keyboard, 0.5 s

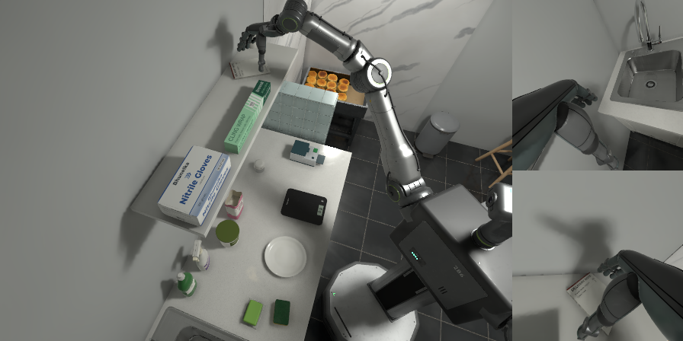R -28 681 976, -27 96 -7, -58 -10 81, 114, tips 17 -12 147, 25 121 149, 5 123 149, -15 124 145, -33 121 124. L 159 1103 -191, 0 100 0, 91 0 41, 114, tips 18 13 147, 25 -124 148, 5 -124 149, -15 -125 145, -33 -123 122. Camera 1421, -1 83 56, 100 1 0

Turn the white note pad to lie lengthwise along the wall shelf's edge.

R> a7 f26 w22 i1 e5 l1 x1 thumb 0 -2 -1 index 0 2 -1 middle 0 2 -1 ring 0 2 -1
